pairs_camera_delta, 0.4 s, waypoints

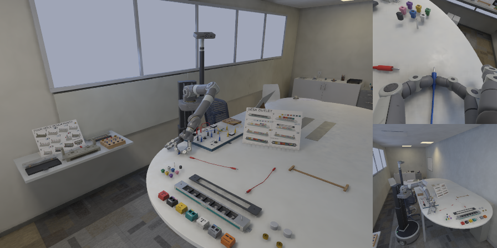R -51 214 1683, -41 87 -29, -87 -27 42, 4, tips 0 -16 158, 30 112 167, 0 11 160, -30 117 163. Base. Camera 798, -2 -94 -35

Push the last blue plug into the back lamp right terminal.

position x=+0 y=-9 z=-4 rotation rx=-0.2 ry=+0.1 rz=-0.3 grip=-4 thumb thumb_x=+0 thumb_y=+10 thumb_z=-6 index index_x=+0 index_y=-13 index_z=+8 middle middle_x=+0 middle_y=-16 middle_z=-10 ring ring_x=+0 ring_y=-13 ring_z=+9 | base forward=+0 left=+0 turn_left=+0.0
